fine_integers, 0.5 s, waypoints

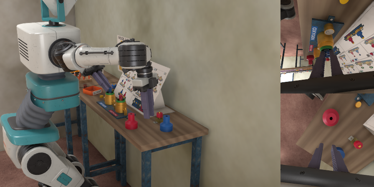R 353 -315 78, 6 -10 -99, 87 48 0, 27. L 345 73 88, 29 -74 -61, 93 36 0, 16. Base. Camera -354 -1477 629, 47 82 -32, 87 -50 0
35333,-31499,7800,15417,26161,-913,2653,34517,7294,8793,13098,19063,-6355,1600,0,0,0

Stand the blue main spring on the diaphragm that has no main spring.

35368,-31480,7832,15417,26161,-913,2653,34513,7294,8808,13097,19061,-6356,3100,4,5,-9
